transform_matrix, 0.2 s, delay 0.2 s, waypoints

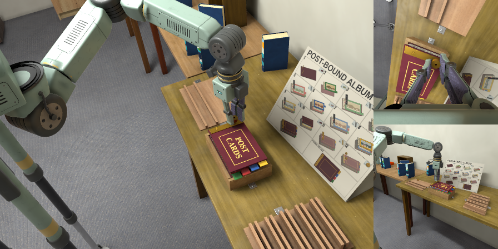R 685 -194 104, 1 0 -100, 99 14 1, 18. Camera 281 -781 817, 28 65 -71, 84 -53 -15
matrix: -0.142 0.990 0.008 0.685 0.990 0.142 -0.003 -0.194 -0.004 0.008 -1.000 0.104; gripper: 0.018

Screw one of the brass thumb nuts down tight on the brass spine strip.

matrix: -0.141 0.990 0.003 0.686 0.990 0.141 -0.002 -0.193 -0.002 0.003 -1.000 0.107; gripper: 0.000
